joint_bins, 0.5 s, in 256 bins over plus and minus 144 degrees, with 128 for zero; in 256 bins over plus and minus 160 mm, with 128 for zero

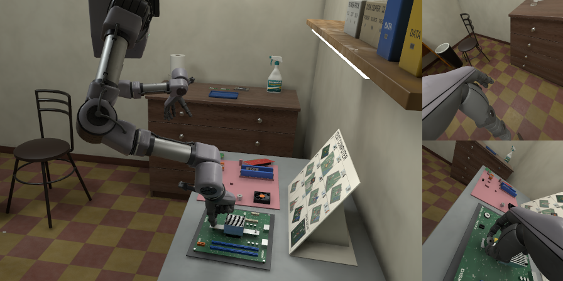R joints -22 42 98 77 -56 -70, 292 -400 53, -1 0 -100, 50 86 -1, 5, tips 14 32 124, 22 61 125, 5 44 67, -12 41 59, -27 38 54. L joints -29 -2 123 -27 -100 139, 218 359 139, 38 2 -92, 69 -67 27, 96, tips 15 12 123, 26 -105 124, 5 -106 125, -16 -106 122, -40 -102 103. Torso joints 618. Base. Camera 143 -1356 713, 12 92 -38, 99 -11 4

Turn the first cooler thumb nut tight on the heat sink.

120 118 134 85 145 186 0 128 128 128 128 128 128 128 128 126 128 129 126 128 128 127 128 128 128 128 128 128 255 128 128 128 128 128 128 128 128 128 128 128 128 128 128 128 128 128 128 128
